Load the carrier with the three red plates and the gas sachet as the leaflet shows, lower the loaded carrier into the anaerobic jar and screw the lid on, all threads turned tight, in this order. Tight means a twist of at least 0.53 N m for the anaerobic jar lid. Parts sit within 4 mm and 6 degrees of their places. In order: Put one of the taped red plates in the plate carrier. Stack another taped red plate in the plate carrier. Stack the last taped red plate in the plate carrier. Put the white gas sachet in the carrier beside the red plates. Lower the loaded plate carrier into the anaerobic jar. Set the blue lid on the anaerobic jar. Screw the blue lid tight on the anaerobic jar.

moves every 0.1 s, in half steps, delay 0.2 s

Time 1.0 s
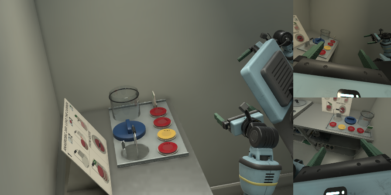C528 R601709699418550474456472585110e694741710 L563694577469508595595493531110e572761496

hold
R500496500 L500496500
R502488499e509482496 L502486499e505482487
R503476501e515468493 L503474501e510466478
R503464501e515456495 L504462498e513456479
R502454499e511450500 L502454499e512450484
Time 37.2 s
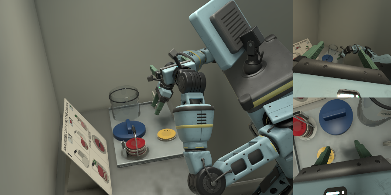C528 R489751694453588492483500599076e574704745 L509650594468508594594494533110e531711501

R495488612
R495492612
R497496611
R496504609502500499500
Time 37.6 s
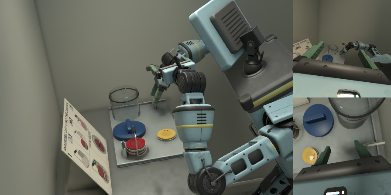C528 R488748717454589492483500598076e584691747 L509650594468508594594494533110e531711501

R497512600
R497512576
R498508549
R499504522
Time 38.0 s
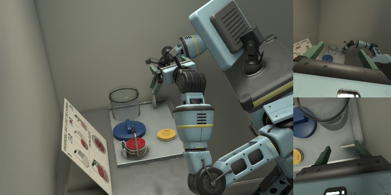C528 R487749739455589492483500598076e588687747 L509650594468508594594494533110e531711501

R501502506
hold
hold
R499508494
R500516489499500498500
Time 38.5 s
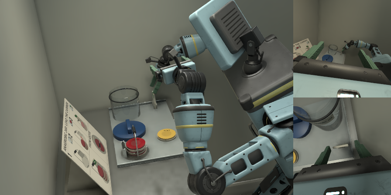C528 R487750744455589492482500598076e587687747 L509650594468508594594494533110e531711501

R500526489
R499530494
R501530497
R502522499
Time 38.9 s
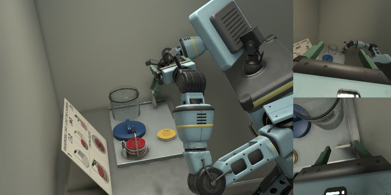C528 R487754742456589492483500598076e587688747 L509650594468508594594494533110e531711501

R500512500
R500504500
hold
R500500500500500500473
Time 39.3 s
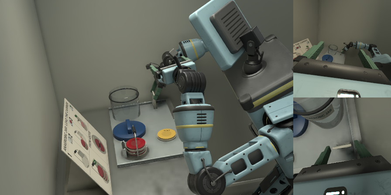C528 R487758742455589492483500598076e586689747 L509650594468508594594494533110e531711501

hold
hold
hold
hold
hold
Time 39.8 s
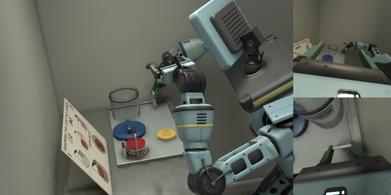C528 R487758742455589492483500598055e586689747 L509650594468508594594494533110e531711501

hold
hold
R500484500
R499462498
R499432494
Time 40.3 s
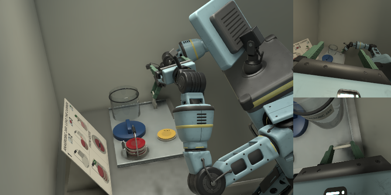C528 R487758742455589492483500598052e586689747 L509650594468508594594494533110e531711501

R496414482e509492500
R492430447
R484462411
R478486396
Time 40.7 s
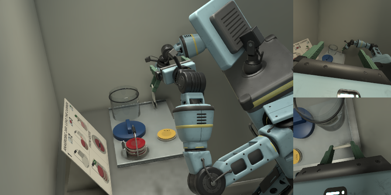C528 R487748741455589492483500598052e588687747 L509650594468508594594494533110e531711501

R473496391500502500500
R467500392
R460500395
R451500399e409568464
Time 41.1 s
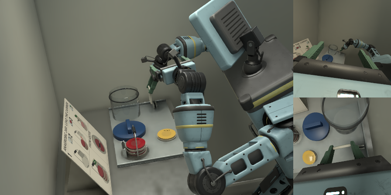C528 R483740723456589493483500599052e580695747 L509650594468508594594494533110e531711501

R444500400
R440500404
R439502407
R437500408
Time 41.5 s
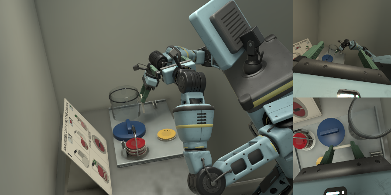C528 R472740698455589493484500599052e561710739 L509650594468508594594494533110e531711501

R439500407
R441500404
R450502402
R467506397
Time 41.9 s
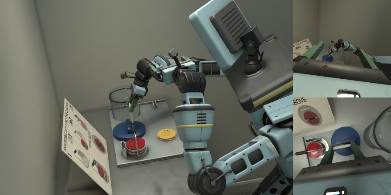C528 R459740678456589493484500599052e542718724 L509650594468508594594494533110e531711501

R485508393
R503508394
R517510400
R518508424
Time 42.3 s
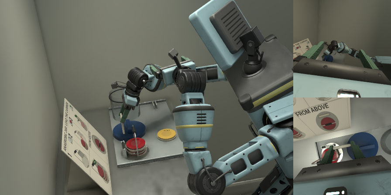C528 R451741659456589493484500599052e528720708 L509650594468508594594494533110e531711501

R514506452
R508504479
hold
R500500500
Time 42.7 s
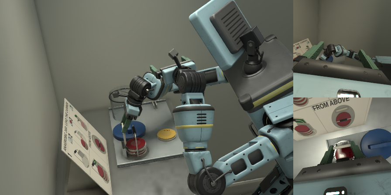C528 R454743640455589493484500599052e524722698 L509650594468508594594494533110e531711501

hold
hold
R496500500
R490502498
R488502497500502500500
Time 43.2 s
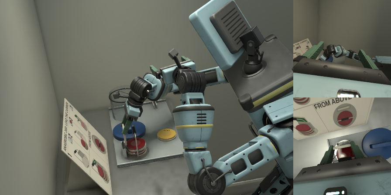C528 R455743638455589493484500599052e524722698 L509650594468508594594494533110e531711501

R489502496
R490502498
R495504498
R498506501
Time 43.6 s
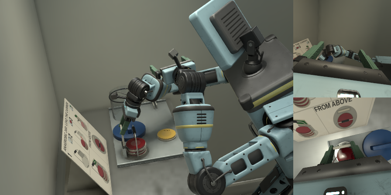C528 R452744637455589493485500599052e523722696 L509650594468508594594494533110e531711501

R500510500
R500510500
R500508500
R500508500
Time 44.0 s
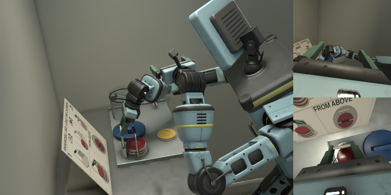C528 R452745637455589493485500599052e523722696 L509650594468508594594494533110e531711501

R500508500
R500506500
R501504502
hold
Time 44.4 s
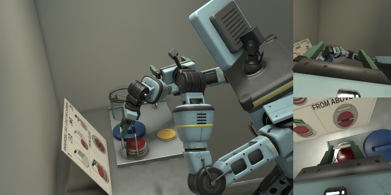C528 R452747637455589493485500599052e523723696 L509650594468508594594494533110e531711501

R500500500
hold
R500502500
R500510500
R500522500
R500534500
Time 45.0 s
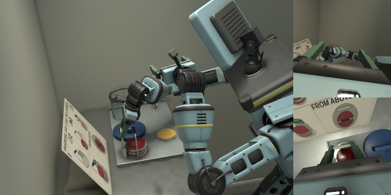C528 R452747637455589493485500599052e524723696 L509650594468508594594494533110e531711501

R500540500
R500536500
R502526499
R502512499
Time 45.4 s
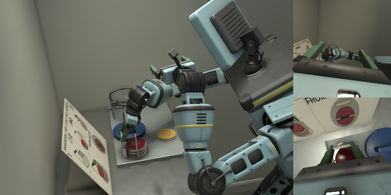C528 R452754637455589493485500599052e525726697 L509650594468508594594494533110e531711501

R500502500500498500518
hold
R500500500
hold
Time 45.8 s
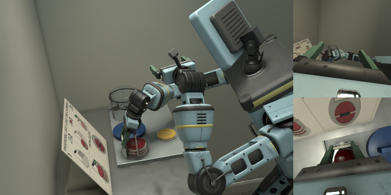C528 R452757637455589493484500599058e526728697 L509650594468508594594494533110e531711501

R499498498
R500484500504492500500
R500466500510482502500
R500438500515470504500
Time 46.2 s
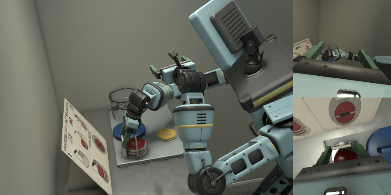C528 R452757637455589493484500599070e526728697 L509650594468508594594494533110e531711501

R503422501522456505470
R510426502528444505500
R521448504535436504500
R531474506537430505500
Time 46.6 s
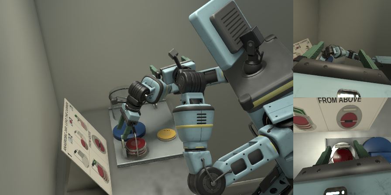C528 R452745637454589493463488592070e523721698 L509650594468508594594494533110e531711501

R538496507538428507500
R543506507536426506500
R543504507536426506500
R540504506536430506500
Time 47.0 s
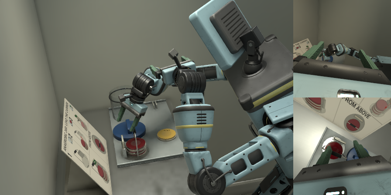C528 R458738638454589494425465556062e523714703 L509650594468508594594494533110e531711501

R536506506533436505500
R528504505526452504500
R517502503516470502500
R507500501
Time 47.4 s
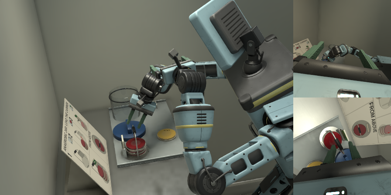C528 R466739640453588493412454508040e527711710 L509650594468508594594494533110e531711501

R502500499502496499500
R500500500500500500500
hold
R498502501
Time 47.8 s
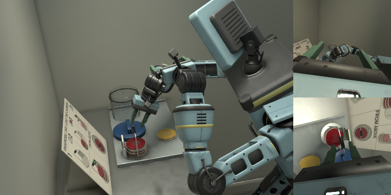C528 R469740640454588493413453486040e527710711 L509650594468508594594494533110e531711501

R495510498
R490520498
R486528498
R484532498
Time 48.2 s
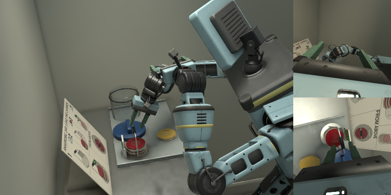C528 R469741640454588493413453486040e527710711 L509650594468508594594494533110e531711501

R486528498
R488522499
hold
hold
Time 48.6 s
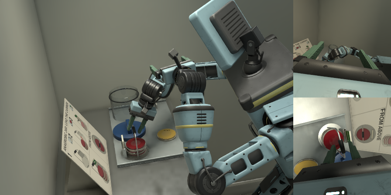C528 R465747640454588493413453486040e527713710 L509650594468508594594494533110e531711501

R500500500500500500468
hold
hold
hold
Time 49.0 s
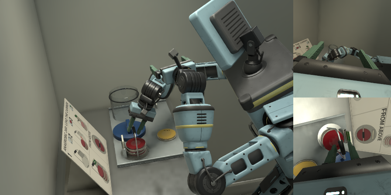C528 R465748640454588493413453486028e527714709 L509650594468508594594494533110e531711501

hold
hold
R500490500500500500494
R499476498
R499450498
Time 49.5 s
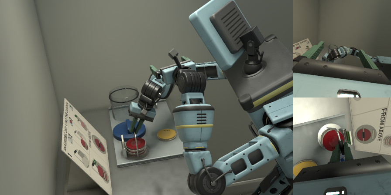C528 R465748640454588493413453486013e527714709 L509650594468508594594494533110e531711501

R501428502
R499410513
R496406530
R489418558
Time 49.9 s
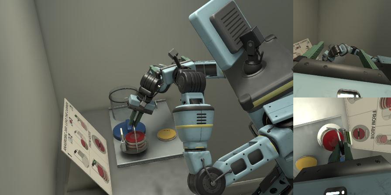C528 R465739640454589493413454486013e526710709 L509650594468508594594494533110e531711501

R486436581
R483450595
R482456598
R482458598
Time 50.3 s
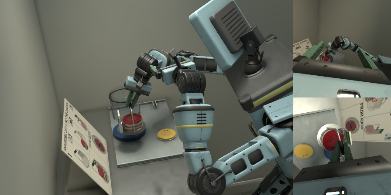C528 R463722651454589492413454486013e528702714 L509650594468508594594494533110e531711501

R482460598
R481468600
R478474602
R474482604501500502500
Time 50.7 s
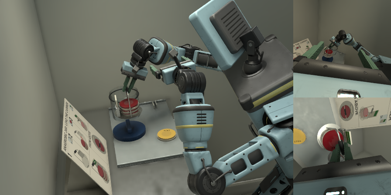C528 R459712675454589492413454486013e535698723 L509650594468508594594494533110e531711501

R471488603
R471494603
R470498599
R472498589
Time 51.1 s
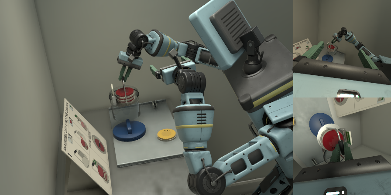C528 R454709694454588492413453486013e541696728 L509650594468508594594494533110e531711501

R478498573
R485498550
R492498530
R497498512
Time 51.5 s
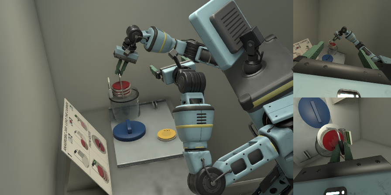C528 R448709714454588492413453486013e541695729 L509650594468508594594494533110e531711501

hold
R500498500
hold
R501498502
R506496508
R511496519
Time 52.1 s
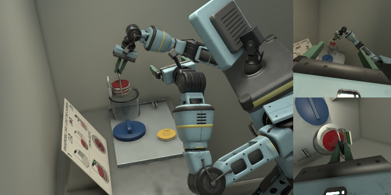C528 R447709718454588492413453486013e541694728 L509650594468508594594494533110e531711501

R518498531499500503500
R522502539500500504500
R516510530
R508522512
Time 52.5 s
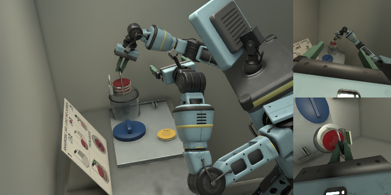C528 R449709722453588492413453486013e543695730 L509650594468508594594494533110e531711501

R501532502e510504508
R500538500
R503554501
R502572499
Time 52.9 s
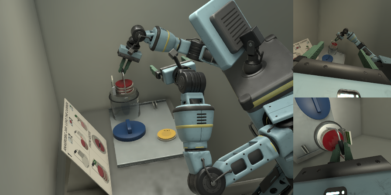C528 R451714725452587492414452485013e548696733 L509650594468508594594494533110e531711501

R500582500
R500584500
R502578499
R502568499
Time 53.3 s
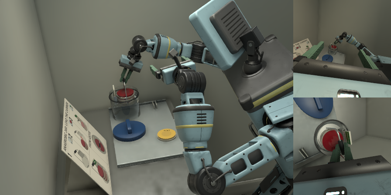C528 R451728726452587492414451486013e551701735 L509650594468508594594494533110e531711501

R501550502
R501534502
R502520499
R502516499
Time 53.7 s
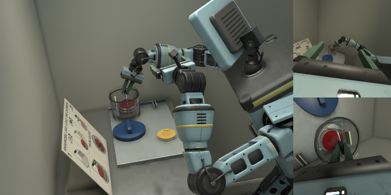C528 R451742725452587492414451486013e553705736 L509650594468508594594494533110e531711501

hold
hold
hold
R500502500499500498517
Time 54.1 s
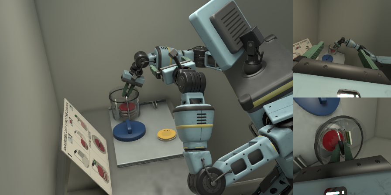C528 R451747726452587492414451486013e554706736 L509650594468508594594494533110e531711501

hold
hold
hold
R502498499500502500515
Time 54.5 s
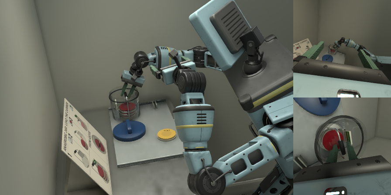C528 R451747726452588492414452486028e553706736 L509650594468508594594494533110e531711501

R507486501502506499500
R512470501501512497500
R516454497498532496500
R518450487497552493500
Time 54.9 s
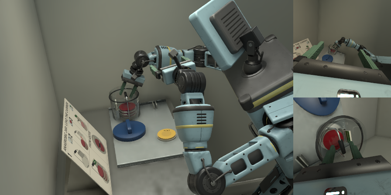C528 R452745726453588494413452488045e554706736 L509650594468508594594494533110e531711501

R515462474495564489500
R506482464493570490500
R502492460493574490500
R502494460492576488500
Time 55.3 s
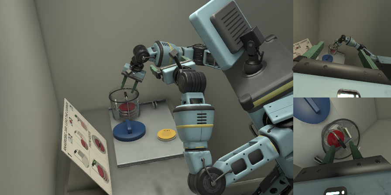C528 R455736722459591509413458524045e552703736 L509650594468508594594494533110e531711501

R502494460491576491500
R503496457491576491500e449494455
R505496456490576493500
R502496455489574494500
